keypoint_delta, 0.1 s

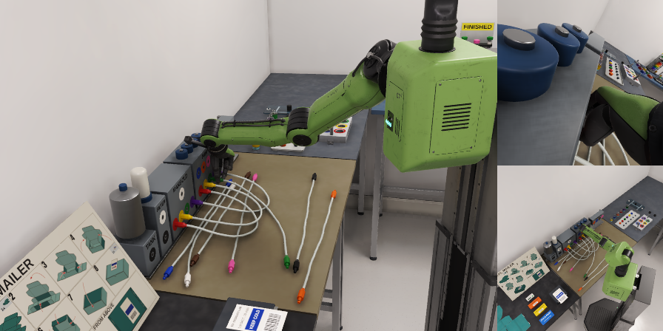R -144 802 1588, -10 99 -5, 32 8 94, 8, tips 15 36 124, 24 59 125, 7 58 125, -11 43 56. Base. Camera 1720, -3 43 90, 100 6 0

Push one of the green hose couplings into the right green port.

R500500500501500507496499492t502522491i497489496m498489495r500500500 B500500500
